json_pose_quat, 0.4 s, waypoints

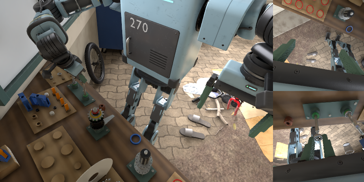R 325 -167 957, -41 -1 -91, 3 -100 0, 20. L 307 380 1149, 0 0 -100, 0 -100 0, 110. Base. Camera 626 336 1427, -60 -40 -69, -62 78 8
{"right": {"position": [0.325, -0.167, 0.957], "rotation": [0.002, 0.978, 0.017, -0.207], "gripper": 0.020}, "left": {"position": [0.307, 0.380, 1.149], "rotation": [0.000, 1.000, 0.001, 0.000], "gripper": 0.110}, "base": [0.000, 0.000, 0.000]}

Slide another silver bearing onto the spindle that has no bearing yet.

{"right": {"position": [0.325, -0.167, 0.908], "gripper": 0.000}}
